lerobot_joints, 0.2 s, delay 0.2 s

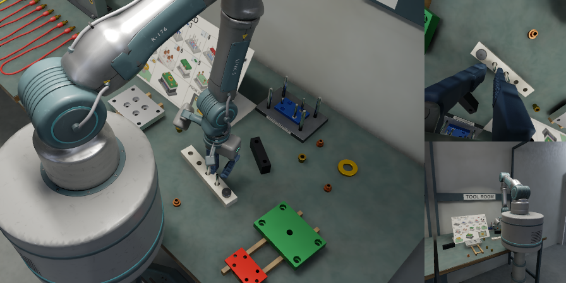R joints 13 59 134 1 -13 -30, 351 -75 97, 0 0 -100, -27 96 0, 19. Torso joints 438. Base. Camera -175 -593 1156, 43 44 -79, 71 -70 0
{"j1.pos": 12.9, "j2.pos": 58.8, "j3.pos": 133.6, "j4.pos": 1.2, "j5.pos": -12.6, "j6.pos": -29.5, "grip.pos": 21, "t1.pos": 438.3, "forward.pos": 0.0, "left.pos": 0.0, "turn_left.pos": 0.0}

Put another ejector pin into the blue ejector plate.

{"j1.pos": 12.9, "j2.pos": 59.5, "j3.pos": 133.4, "j4.pos": 1.1, "j5.pos": -13.0, "j6.pos": -29.5, "grip.pos": 21, "t1.pos": 438.3, "forward.pos": -0.1, "left.pos": -0.1, "turn_left.pos": 0.0}
